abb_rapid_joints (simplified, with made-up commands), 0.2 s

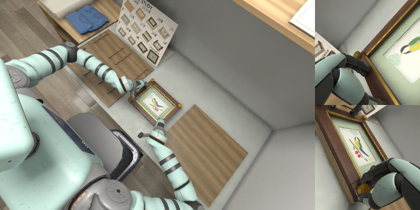R joints 32 59 -62 129 39 -73 81, 364 -162 54, 1 1 -100, 93 37 1, 14, tips 9 27 104, 21 50 104, 5 56 106. L joints 55 37 -75 107 48 -92 113, 454 69 49, 1 0 -100, -100 3 -1, 62, tips 13 -1 105, 20 -76 105, 6 -76 105. Torso joints 300. Base. Camera 183 -228 871, 31 18 -93, 68 -73 8
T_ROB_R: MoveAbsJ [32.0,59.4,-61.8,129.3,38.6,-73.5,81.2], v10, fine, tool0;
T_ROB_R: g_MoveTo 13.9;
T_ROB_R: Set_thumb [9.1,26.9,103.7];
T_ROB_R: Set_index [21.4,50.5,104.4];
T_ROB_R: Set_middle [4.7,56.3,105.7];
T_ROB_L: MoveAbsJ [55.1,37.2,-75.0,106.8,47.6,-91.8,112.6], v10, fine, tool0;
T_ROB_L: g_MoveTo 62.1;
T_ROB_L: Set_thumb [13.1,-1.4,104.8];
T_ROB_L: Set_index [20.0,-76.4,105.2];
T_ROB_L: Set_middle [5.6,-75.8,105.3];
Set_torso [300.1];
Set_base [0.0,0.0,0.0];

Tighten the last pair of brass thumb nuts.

T_ROB_R: MoveAbsJ [32.2,59.6,-61.7,129.3,39.2,-73.6,81.0], v10, fine, tool0;
T_ROB_R: g_MoveTo 0.2;
T_ROB_R: Set_thumb [17.1,49.9,94.7];
T_ROB_R: Set_index [18.4,40.4,100.4];
T_ROB_R: Set_middle [4.7,41.3,99.7];
T_ROB_L: MoveAbsJ [54.9,37.1,-75.3,105.9,47.4,-90.7,111.9], v20, fine, tool0;
T_ROB_L: g_MoveTo 62.9;
T_ROB_L: Set_thumb [11.3,-2.3,104.8];
T_ROB_L: Set_index [20.0,-76.6,105.2];
T_ROB_L: Set_middle [4.7,-79.6,106.3];
Set_base [-0.1,0.0,0.0];
